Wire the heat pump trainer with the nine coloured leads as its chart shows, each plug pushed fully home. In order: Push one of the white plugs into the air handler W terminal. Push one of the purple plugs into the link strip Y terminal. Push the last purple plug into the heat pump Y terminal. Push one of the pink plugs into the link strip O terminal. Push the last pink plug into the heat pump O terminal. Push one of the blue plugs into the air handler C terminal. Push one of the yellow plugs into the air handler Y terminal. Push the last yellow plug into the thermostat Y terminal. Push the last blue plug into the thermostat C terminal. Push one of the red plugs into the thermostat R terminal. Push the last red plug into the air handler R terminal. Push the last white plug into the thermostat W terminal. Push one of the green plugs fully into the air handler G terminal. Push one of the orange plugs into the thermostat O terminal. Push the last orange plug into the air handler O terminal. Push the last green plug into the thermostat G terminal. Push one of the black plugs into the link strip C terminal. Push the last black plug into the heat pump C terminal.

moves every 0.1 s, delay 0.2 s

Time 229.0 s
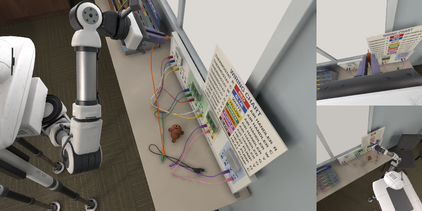C558 R508613380581552528532500405011e451648303

hold
hold
hold
hold
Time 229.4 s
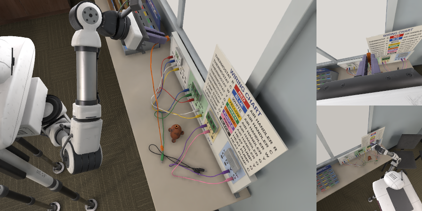C558 R508613380581552528532500405011e451648303

hold
hold
hold
hold
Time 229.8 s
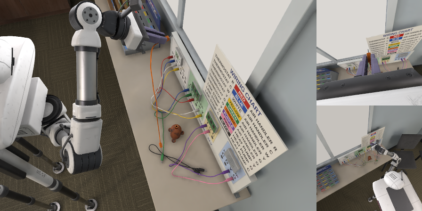C558 R508613380581552528532500405011e451648303

hold
hold
hold
hold
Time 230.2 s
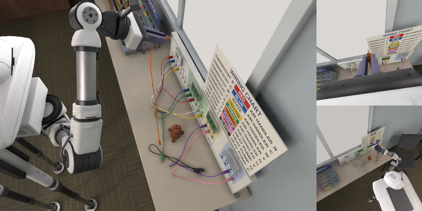C558 R508613380581552528532500405011e451648303

hold
hold
hold
hold
